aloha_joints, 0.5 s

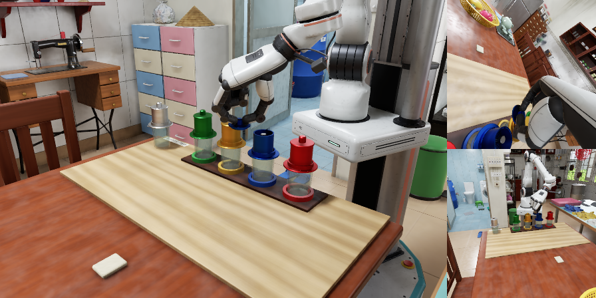R joints -35 1 125 -73 65 68, 516 123 921, -2 -30 -95, 93 -36 9, 1, tips 24 50 155, 26 81 157, 9 64 89, -14 61 80, -31 59 72. Torso joints 434. Camera 902 832 1189, -41 -83 -38, -90 44 -1
[-0.605, 0.024, 2.183, -1.283, 1.130, 1.185, 0.01, 0.024, 0.050, 0.155, 0.026, 0.081, 0.157, 0.009, 0.064, 0.089, -0.014, 0.061, 0.080, -0.031, 0.059, 0.072, 0.434]

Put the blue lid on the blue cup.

[-0.728, -0.034, 2.229, -1.252, 1.242, 1.187, 0.00, 0.026, 0.063, 0.149, 0.028, 0.069, 0.150, 0.009, 0.063, 0.089, -0.014, 0.061, 0.079, -0.030, 0.059, 0.073, 0.434]
